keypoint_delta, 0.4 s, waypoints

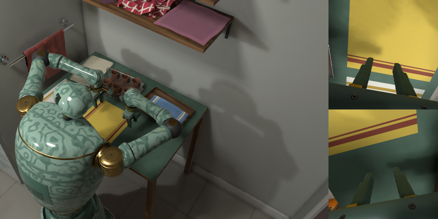R -68 1368 1099, 0 100 0, 54 0 84, 40. L -271 1373 1231, 0 100 1, -55 1 -84, 40. Base. Camera 1455, 6 75 66, 100 -8 0

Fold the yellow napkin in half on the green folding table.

R501500499500500501500500501 L501500499500500501500499501 B471540510
